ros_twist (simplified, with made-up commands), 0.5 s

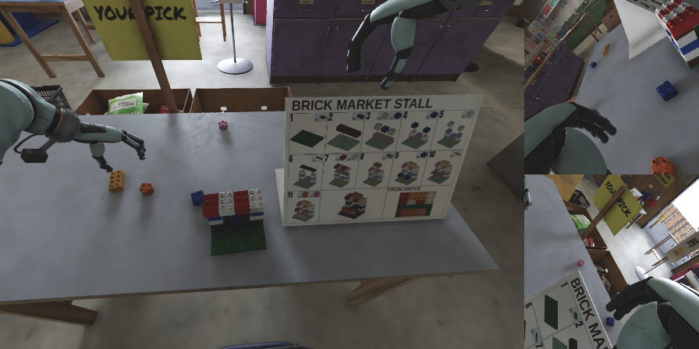R 520 -197 1122, 0 0 -100, 91 42 0, 52, tips 13 7 104, 18 71 105, 3 71 105. L 569 286 900, -1 -1 -100, -54 84 0, 59, tips 12 -3 105, 18 -75 105, 3 -75 105. Base. Camera 201 -6 1271, 64 -6 -77, -7 -100 2

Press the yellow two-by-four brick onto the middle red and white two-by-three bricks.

right_twist: {linear: {x: 0.000, y: 0.000, z: 0.000}, angular: {x: 0.00, y: 0.00, z: 0.00}}
right_gripper: {position: 0.052}
right_thumb: {thumb_x: 0.000, thumb_y: 0.000, thumb_z: 0.000}
right_index: {index_x: 0.000, index_y: 0.000, index_z: 0.000}
right_middle: {middle_x: 0.000, middle_y: 0.000, middle_z: 0.000}
left_twist: {linear: {x: 0.057, y: 0.151, z: -0.125}, angular: {x: -0.01, y: -0.01, z: -0.54}}
left_gripper: {position: 0.059}
left_thumb: {thumb_x: 0.000, thumb_y: 0.000, thumb_z: 0.000}
left_index: {index_x: 0.000, index_y: 0.000, index_z: 0.000}
left_middle: {middle_x: 0.000, middle_y: 0.000, middle_z: 0.000}
cmd_vel: {linear: {x: 0.000, y: 0.000}, angular: {z: 0.000}}
